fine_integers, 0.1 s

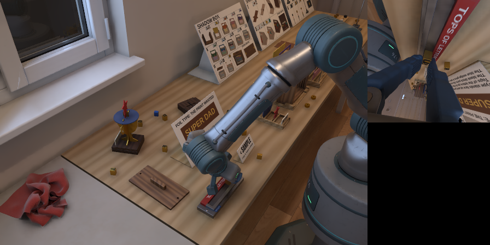R 466 134 49, -25 -54 -80, 89 -45 3, 15. Base. Camera 472 855 785, 15 -79 -60, -98 -18 -1
46556,13413,4870,22944,13977,-7436,1543,0,0,0

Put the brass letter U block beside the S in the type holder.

46509,13457,4652,22946,13977,-7432,0,9,-1,0
